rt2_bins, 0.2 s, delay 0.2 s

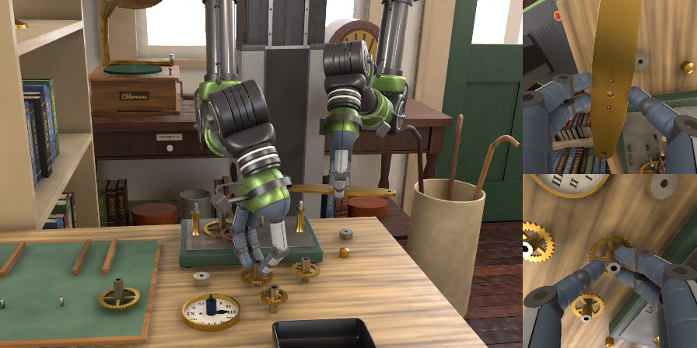R 552 -293 42, -6 -2 -100, -94 -33 6, 10, tips 0 -14 146, 12 14 147, -12 13 147. L 398 -79 88, -2 2 -100, 88 -47 -3, 32, tips 0 25 146, 12 -24 146, -12 -24 146. Base. Camera 1266 -558 441, -89 33 -32, 34 94 2

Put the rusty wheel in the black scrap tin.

0 127 128 147 128 128 128 229 128 128 128 128 128 128 128 128 128 128 128 128 128 128 128 220 128 128 128 128 128 128 128 128 128 128 128 128
